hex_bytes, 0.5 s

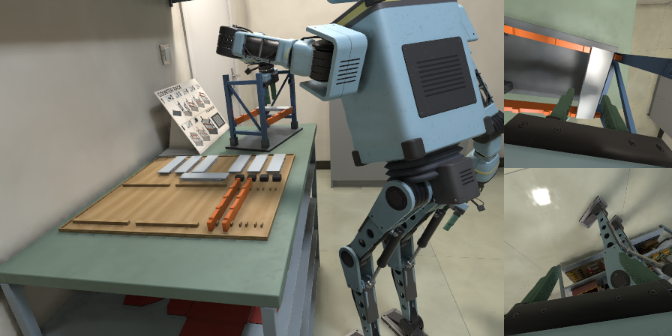R 734 819 1263, -55 83 -9, -19 -23 -96, 110. L 59 259 1508, 7 99 12, 51 -14 85, 49. Base. Camera 1271, -4 36 93, 99 10 0

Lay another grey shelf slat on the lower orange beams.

7EE7F97F28008008000008037CE7B18008008008D4800800800
